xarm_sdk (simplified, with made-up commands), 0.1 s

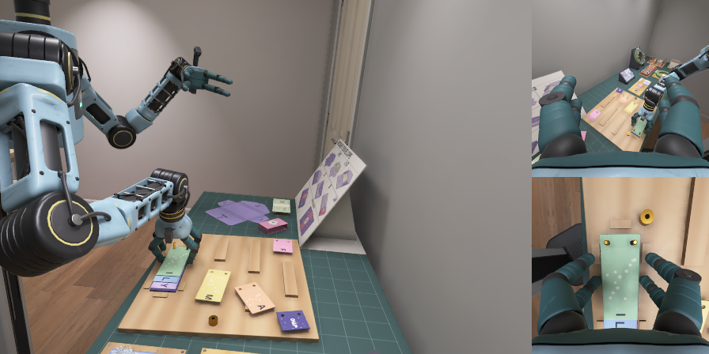R 318 -125 33, 14 29 -95, 89 -45 0, 66, tips 19 -41 131, 19 41 131, -19 37 131, -19 -37 131. L 452 76 453, 10 -98 -16, -99 -11 8, 112, tips 19 66 131, 19 -66 131, -19 -66 131, -19 66 131. Base. Camera 152 -887 481, 45 84 -29, 89 -45 7
right.set_servo_cartesian([317.9, -125.1, 33.3, -179.8, -18.8, 63.3])
right.set_gripper_position(499)
right.move_thumb(18.6, -41.2, 131.2)
right.move_index(18.6, 40.6, 131.0)
right.move_middle(-18.6, 36.6, 131.1)
right.move_ring(-18.6, -36.9, 131.2)
left.set_servo_cartesian([451.9, 76.1, 452.8, 154.3, -79.6, -58.3])
left.set_gripper_position(850)
left.move_thumb(18.6, 66.1, 131.0)
left.move_index(18.6, -66.2, 131.0)
left.move_middle(-18.6, -66.2, 131.0)
left.move_ring(-18.6, 66.2, 131.0)
base.move(0.0, 0.0, 0.0)

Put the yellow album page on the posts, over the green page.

right.set_gripper_position(508)
right.move_index(18.6, 41.4, 131.0)
right.move_middle(-18.6, 41.6, 131.1)
right.move_ring(-18.6, -41.0, 131.2)
left.set_servo_cartesian([451.9, 76.3, 452.8, 154.4, -79.7, -58.5])
base.move(-0.1, 0.1, 0.0)
